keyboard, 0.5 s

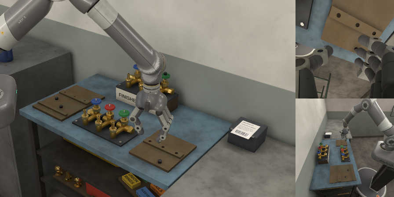R 30 803 1224, 2 100 0, 96 -2 -26, 54, tips 0 -39 176, 30 37 178, 0 38 178, -30 37 178. Base. Camera 917, 1 48 88, 100 -2 0

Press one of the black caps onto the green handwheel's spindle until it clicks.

> d32 f49 s48 j1
